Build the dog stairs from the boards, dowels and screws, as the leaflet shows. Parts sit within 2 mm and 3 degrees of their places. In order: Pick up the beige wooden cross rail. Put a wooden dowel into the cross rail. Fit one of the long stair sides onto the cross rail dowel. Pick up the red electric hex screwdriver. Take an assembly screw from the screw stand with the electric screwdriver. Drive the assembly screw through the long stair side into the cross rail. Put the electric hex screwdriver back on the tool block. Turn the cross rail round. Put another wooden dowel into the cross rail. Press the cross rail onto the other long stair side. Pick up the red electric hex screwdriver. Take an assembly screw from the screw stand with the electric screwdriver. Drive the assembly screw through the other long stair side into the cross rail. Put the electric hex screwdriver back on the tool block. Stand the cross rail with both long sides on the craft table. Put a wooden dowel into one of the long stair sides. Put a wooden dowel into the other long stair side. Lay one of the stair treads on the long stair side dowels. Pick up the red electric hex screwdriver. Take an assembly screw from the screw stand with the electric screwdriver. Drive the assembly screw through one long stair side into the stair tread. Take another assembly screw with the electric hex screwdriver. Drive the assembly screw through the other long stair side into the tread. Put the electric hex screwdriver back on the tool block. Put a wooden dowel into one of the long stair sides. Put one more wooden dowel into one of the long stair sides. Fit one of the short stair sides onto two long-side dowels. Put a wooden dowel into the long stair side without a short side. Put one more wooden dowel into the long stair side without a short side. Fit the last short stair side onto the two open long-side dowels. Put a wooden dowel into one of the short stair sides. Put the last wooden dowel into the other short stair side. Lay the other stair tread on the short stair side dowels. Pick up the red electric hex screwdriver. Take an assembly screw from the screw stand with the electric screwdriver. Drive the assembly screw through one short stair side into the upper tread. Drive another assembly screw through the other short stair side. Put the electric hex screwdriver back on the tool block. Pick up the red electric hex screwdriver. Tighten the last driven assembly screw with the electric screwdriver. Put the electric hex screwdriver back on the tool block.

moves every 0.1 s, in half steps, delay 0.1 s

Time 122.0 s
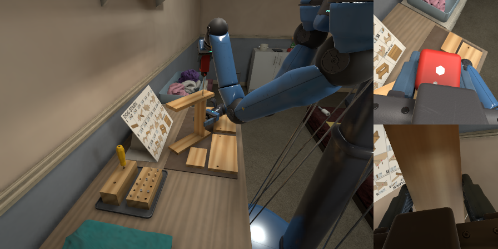C531 R519641490427502431569500427072e606608471 L522553493487563576599500517046e551582410

L501524502
hold
L499524503
hold
L501524502
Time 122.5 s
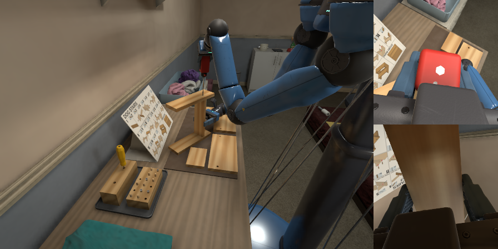C531 R519641490427502431569500427072e606608471 L522553493486563576598500517046e551583409

L502524504
L502524504
hold
L501524502
L501524502
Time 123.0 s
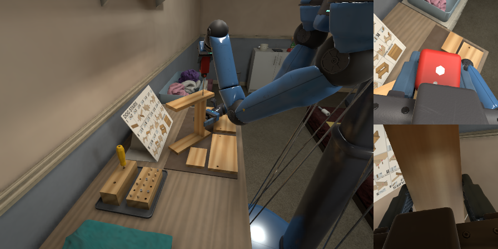C531 R519641490427502432568500427072e606608471 L522554493486563576598500518046e552583409

L499524503
L500524504
L502526504
hold
L501526502
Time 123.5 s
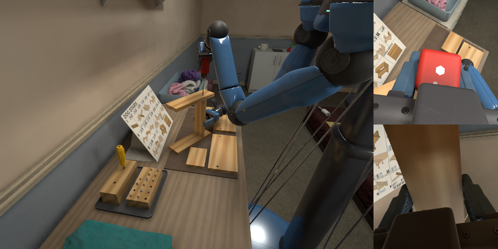C531 R519641490427502432568500427072e606608471 L522555493486563576598500518046e552584408

hold
L500526504
L500526504
L502526504
L501526502
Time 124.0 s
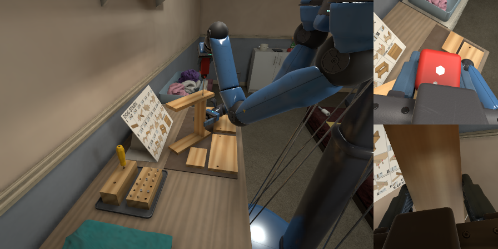C531 R519641490427502432568500427072e606608471 L522555493486563576598500518046e552584408

L501528502
hold
L500528504
L500528504
L502528504
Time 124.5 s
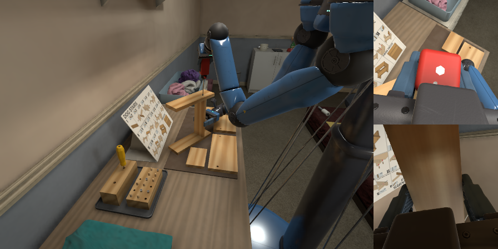C531 R519641490427502432568500427072e606608471 L522556493486563576598500518046e552584408

L502528504
L502530504
hold
hold
L500528504
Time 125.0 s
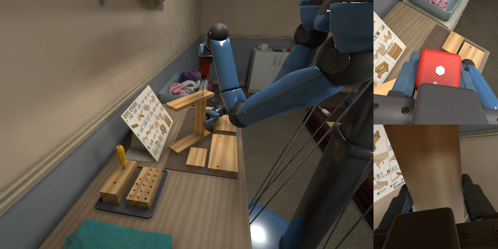C531 R519641490427502432568500427072e606608471 L522557493485563576598500519046e553585407

hold
hold
hold
hold
hold
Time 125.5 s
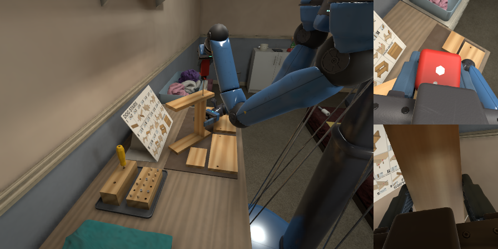C531 R519641490426502432568500426072e606609471 L522557493485563576598500519046e553585407

hold
hold
hold
hold
hold
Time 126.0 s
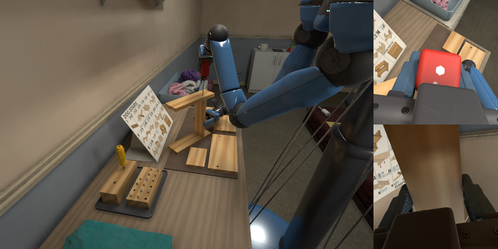C531 R519641490426502433567500426072e607609470 L522558493485563576598500520046e553585407

L502502504
L502488504
L503484501
R501500497
hold
hold
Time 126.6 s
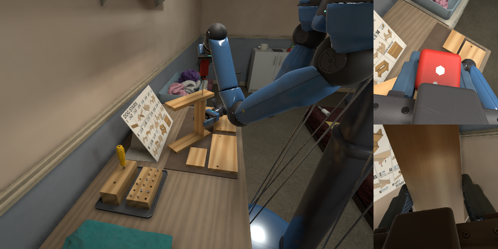C531 R519640490425501434566500425072e607609470 L521557494486564575598500519046e552584408

hold
L505488497
hold
hold
hold
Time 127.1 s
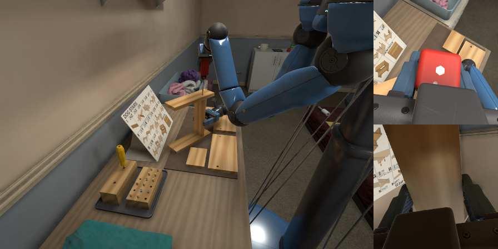C531 R519641490427501432568500427072e606608471 L522555494487564576599501516046e551583409

hold
hold
L499472498
L491446495500498500500
L459458484500490500500
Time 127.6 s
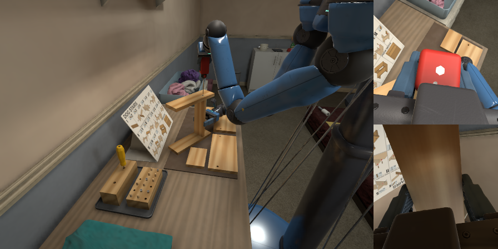C531 R519641490427501431569500427072e606608471 L522551494488564576599500515046e549579411

L424486472502480499500
L406502461504474498500
L401508455504474500500
L401508452504474503500
L403504451504474505500
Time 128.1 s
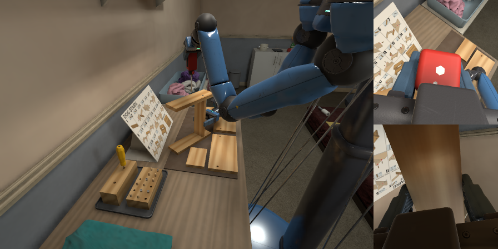C531 R519641490427501431569500427072e606608471 L500549485474563573594499534046e541579406

L405500450506474504500
L406498447506474504500
L406496443507474505500
L409494439508474507500
L411494439508474507500
